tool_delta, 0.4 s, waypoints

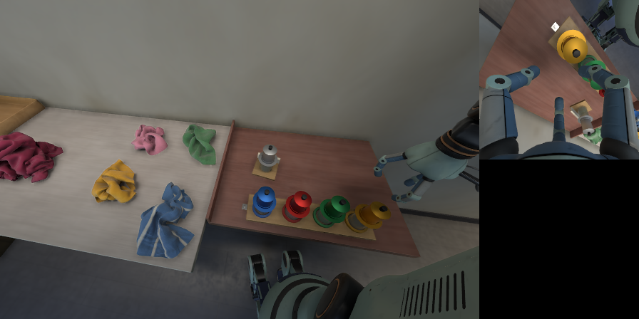R 437 400 214, 0 100 -1, -99 0 -10, 69, tips 0 -43 147, 37 21 147, -37 21 146. Base. Camera 1426, 0 80 60, 100 0 0

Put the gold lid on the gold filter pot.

done
